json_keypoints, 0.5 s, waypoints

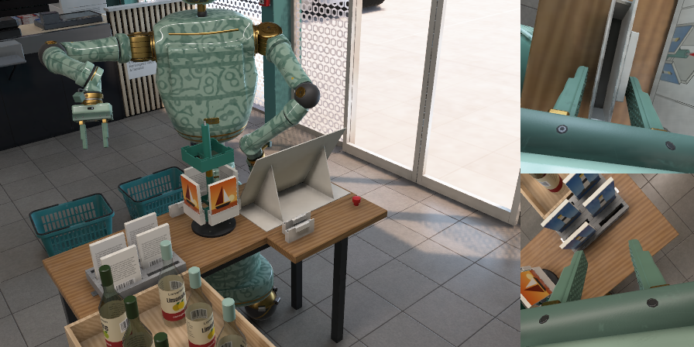R 523 -363 1145, 47 0 -88, 1 -100 0, 49. L 192 207 786, -22 35 -91, 84 54 0, 44. Base. Camera 2026 -35 1772, -88 10 -46, 13 99 -3
{"right": {"points": [466.0, -362.6, 1251.0, 522.6, -328.0, 1145.2, 523.1, -397.3, 1145.5]}, "left": {"points": [218.4, 165.5, 895.3, 219.3, 224.6, 786.0, 165.0, 189.9, 785.8]}, "base": [0.0, 0.0, 0.000]}

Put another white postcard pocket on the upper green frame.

{"right": {"points": [466.0, -362.3, 1251.0, 522.5, -327.7, 1145.2, 523.0, -397.0, 1145.5]}, "left": {"points": [218.6, 165.8, 895.2, 211.8, 219.5, 785.6, 172.7, 194.6, 785.6]}, "base": [0.0, 0.1, 0.000]}
